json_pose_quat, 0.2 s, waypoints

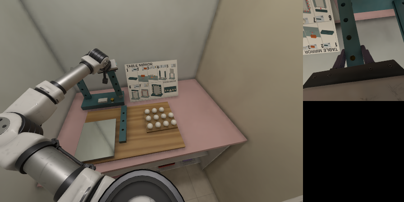R 930 110 303, 74 -1 -67, -7 99 -9, 45. Base. Head -12 44. Camera 250 -17 662, 70 -14 -70, -20 -98 0
{"arm": {"position": [0.930, 0.110, 0.303], "rotation": [0.406, -0.052, 0.912, -0.028], "gripper": 0.045}, "base": [0.000, 0.000, 0.000], "head": [-0.204, 0.776]}

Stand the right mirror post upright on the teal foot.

{"arm": {"position": [0.932, 0.111, 0.302], "rotation": [0.420, -0.005, 0.907, -0.009], "gripper": 0.035}}
